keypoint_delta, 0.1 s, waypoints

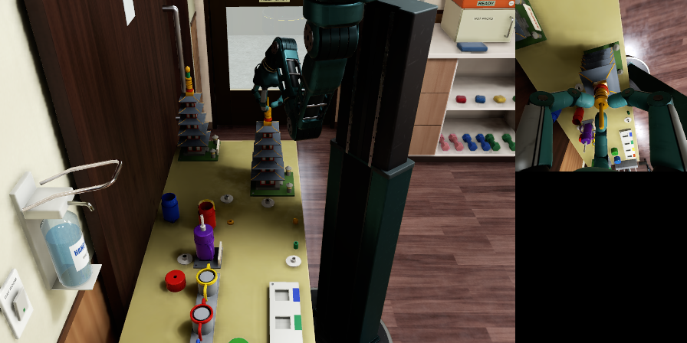R 27 762 1474, 0 100 0, 70 0 -71, 23, tips 0 -20 136, 17 10 136, -18 10 136. Base. Camera 1808, -1 57 82, 100 1 0

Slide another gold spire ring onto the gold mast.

R500471500493500505505500494t500496500i504502500m496502500 B500500500
